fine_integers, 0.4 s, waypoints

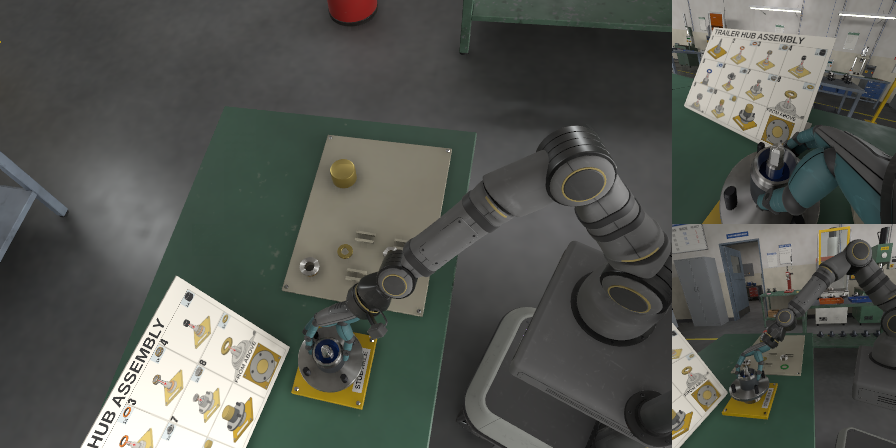R 467 345 82, -15 57 -81, 97 26 1, 49, tips 12 8 105, 20 70 106, 5 69 105. Base. Camera 201 484 1059, 35 -33 -88, -84 -52 -14
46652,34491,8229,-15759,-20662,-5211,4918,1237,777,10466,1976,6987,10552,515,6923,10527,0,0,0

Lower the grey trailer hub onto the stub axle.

46596,34447,8276,-15774,-20647,-5221,4580,1302,706,10471,1990,6999,10551,538,6920,10526,-9,10,-1
